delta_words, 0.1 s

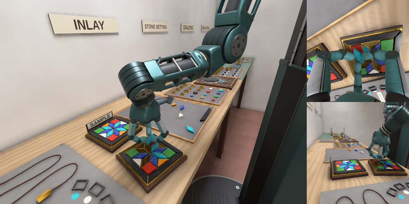R -30 312 390, 4 100 7, 0 7 -100, 19, tips 0 -18 136, 17 10 137, -14 8 137. Base. Camera 352, -2 41 91, 100 5 0

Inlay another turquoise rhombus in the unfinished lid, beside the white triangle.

R left 9 down 2 near 51 ccw 2 close 15t500504498i489494492m508498495 B500500500
